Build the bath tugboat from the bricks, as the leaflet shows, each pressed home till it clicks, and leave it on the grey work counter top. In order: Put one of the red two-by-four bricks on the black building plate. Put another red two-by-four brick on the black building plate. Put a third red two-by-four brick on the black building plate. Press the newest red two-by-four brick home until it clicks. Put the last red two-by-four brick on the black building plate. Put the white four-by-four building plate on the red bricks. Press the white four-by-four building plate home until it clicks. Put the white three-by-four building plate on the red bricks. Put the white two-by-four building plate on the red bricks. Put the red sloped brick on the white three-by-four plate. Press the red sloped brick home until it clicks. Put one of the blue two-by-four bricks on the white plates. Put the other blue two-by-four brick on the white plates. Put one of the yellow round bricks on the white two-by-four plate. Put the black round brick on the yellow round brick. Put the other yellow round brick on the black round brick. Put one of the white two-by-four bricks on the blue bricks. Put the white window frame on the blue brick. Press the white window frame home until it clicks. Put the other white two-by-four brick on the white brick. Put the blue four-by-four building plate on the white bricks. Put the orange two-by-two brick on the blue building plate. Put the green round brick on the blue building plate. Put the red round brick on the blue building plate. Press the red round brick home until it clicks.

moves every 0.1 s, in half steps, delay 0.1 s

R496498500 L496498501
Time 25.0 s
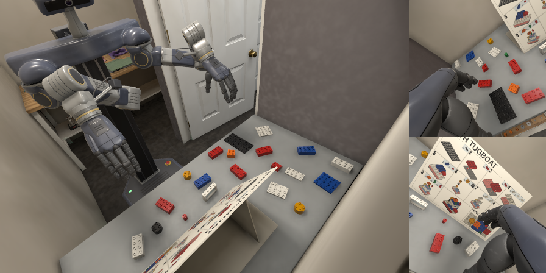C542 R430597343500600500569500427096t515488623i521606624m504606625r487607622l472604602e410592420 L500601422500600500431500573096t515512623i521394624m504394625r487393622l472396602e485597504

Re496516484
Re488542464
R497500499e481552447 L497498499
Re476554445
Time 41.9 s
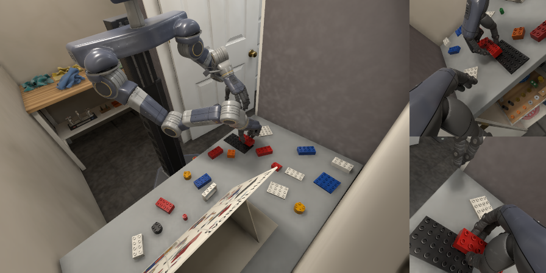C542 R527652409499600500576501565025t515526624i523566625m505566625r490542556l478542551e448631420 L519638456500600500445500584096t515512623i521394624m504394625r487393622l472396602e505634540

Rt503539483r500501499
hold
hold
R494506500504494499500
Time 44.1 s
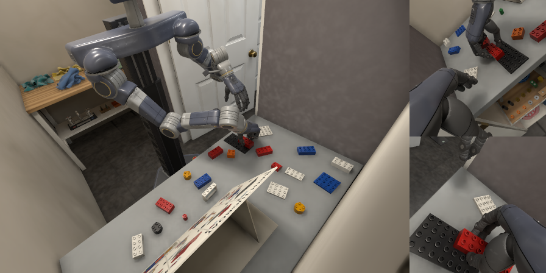C542 R526656409501600501575499566025t514526624i523565625m505566625r490543556l478542551e446633420 L518638456500600500445500584096t515512623i521394624m504394625r487393622l472396602e505634540

R496538500
R496538500
R496538500
hold
hold
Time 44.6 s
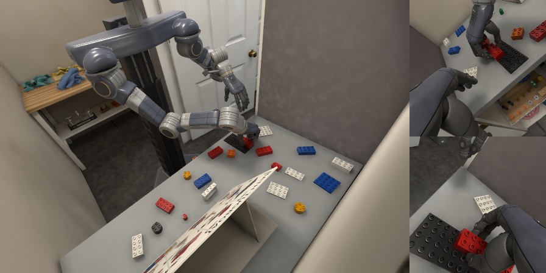C542 R526656409502600501575498566025t514525624i523565625m505565624r490543556l478542551e446633420 L518637456500600500445500584096t515512623i521394624m504394625r487393622l472396602e505634540

R496518500
R496502500t504531489i499485495m501487495
R496500500t501511498i500495499m500495499
Rt500499500i500501500m499500500
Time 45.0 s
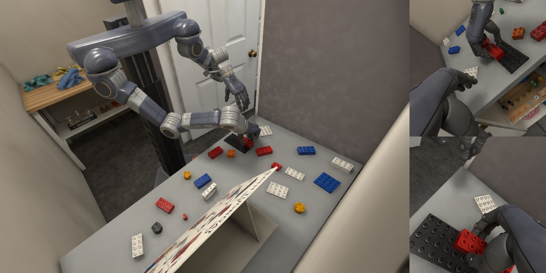C542 R526656409500600501575499566025t515524624i523565625m506565624r490543556l478542551e446633420 L519638456500600500445500584096t515512623i521394624m504394625r487393622l472396602e505634540

Rt499498500i499502500m499502500
Rt500498500i499503500m500503500
Rt500497500i500504500m500504500
R497500499t500495499i500506500m501507500r500498504l501498502
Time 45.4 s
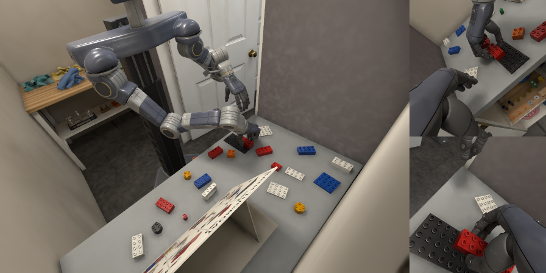C542 R526656409499600502575499566031t514521624i522568625m505568624r490543556l478542551e446633420 L519638456500600500445500584096t515512623i521394624m504394625r487393622l472396602e505634540

Rt501497500i501505500m501505501l500499503
Rt501500500r500498507l501498506
hold
R498496501r500500504l500500503
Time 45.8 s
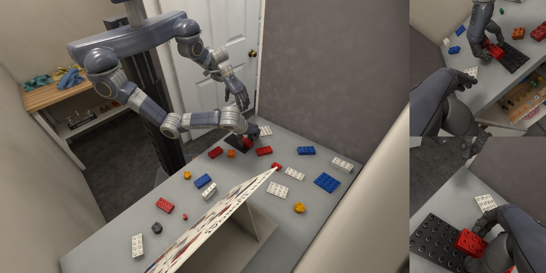C542 R526656409499600502575499566040t515518624i523573625m506574625r490540562l479540556e446633420 L519638456500600500445500584096t515512623i521394624m504394625r487393622l472396602e505634540

R498484501r500500502l500500502
R497474499r500500502l500500502
R497480499r500500502
hold
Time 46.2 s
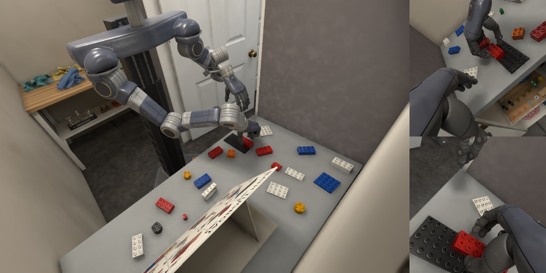C542 R526653409500600502575499566039t515519624i523573625m506574625r490540565l478539559e447632420 L519638456500600500445500584096t515512623i521394624m504394625r487393622l472396602e505634540

hold
hold
R476484494503502503500
R454472486507504506500
R428476477507506506500
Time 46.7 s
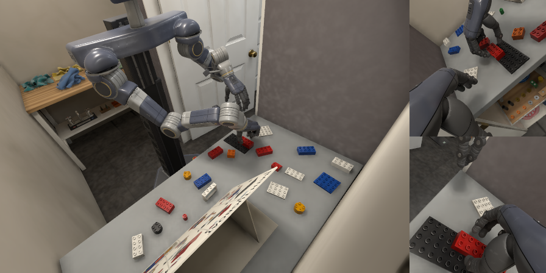C542 R524651409498600502575500566039t515519624i523573625m506574625r490541566l478539559e447632420 L519638456500600500445500584096t515512623i521394624m504394625r487393622l472396602e505634540

R409486471509506507500t500496500i500505500m501505500
R400496469510506509500t500487500i500513500m501513500e467528498
R399504467510506509500t500482500i500518500m500518500e468526500
R413512470510506509500e460526486
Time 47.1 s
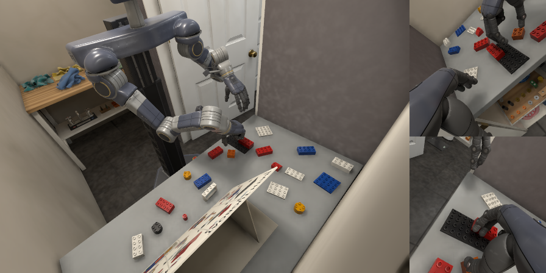C542 R506648403494599509579499562049t515515624i524579625m507579625r490541566l478539559e440637419 L518638456500600500445500584096t515512623i521394624m504394625r487393622l472396602e505634540

R433518477507506508500e448526467
R461512488505504507500e463516472
R486504497
R498500501
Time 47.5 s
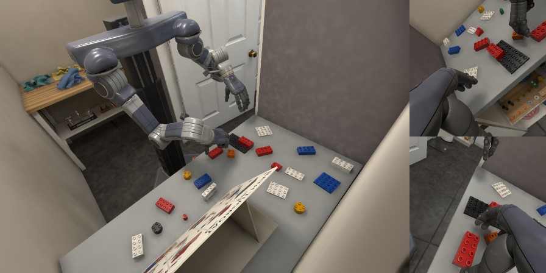C542 R491650398489598515581500558076t515501624i524592625m506592625r490541566l478539559e431643415 L518638456500600500445500584096t515512623i521394624m504394625r487393622l472396602e505634540

hold
hold
hold
R498516501501498497500
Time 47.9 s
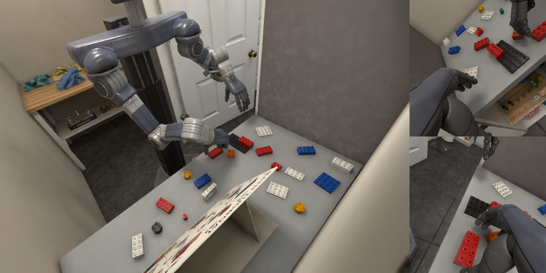C542 R491651399488598515581501558077t515501624i524592625m506593625r490541566l478539559e431642414 L519638456500600500445500584096t515512623i521394624m504394625r487393622l472396602e505634540

R498530501
R496530501502498499500
R498522501
hold
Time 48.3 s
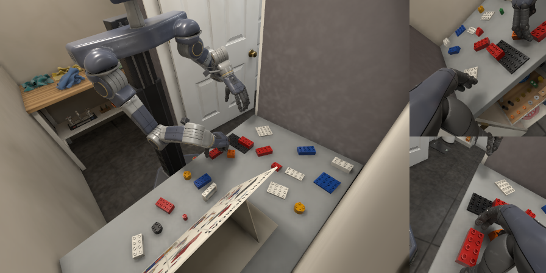C542 R491656399489598516580499559077t515501624i524592625m506593625r490541566l478539559e429644415 L519638456500600500445500584096t515512623i521394624m504394625r487393622l472396602e505634540

R498502501
Rt500505500i500495500m500496500
Rt500506500i500494500m500495500
Rt500506500i500494500m500495500
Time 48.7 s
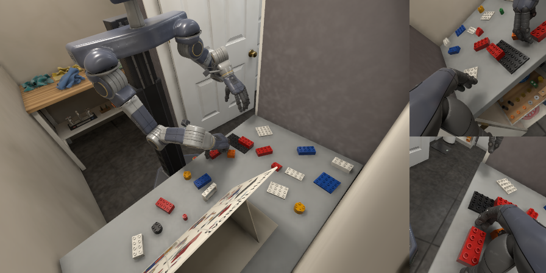C542 R491657399489598516580499560075t515501624i524591625m506592625r490541566l478539559e428644416 L519638456500600500445500584096t515512623i521394624m504394625r487393622l472396602e505634540

Rt500505500i500494500m500495500
Rt500505500i500495500m500495500
Rt500505500i500495500m500495500
Rt500500501i500500501m500495500
